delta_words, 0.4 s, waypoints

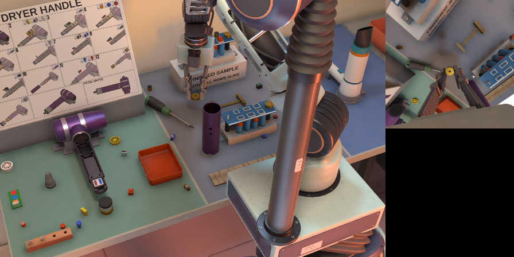R 9 1024 1249, 0 100 1, 99 0 -15, 22. Base. Camera 1125, 0 68 73, 100 0 0

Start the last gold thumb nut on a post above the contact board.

R right 8 up 33 near 8 ccw 26 close 22 B500500500
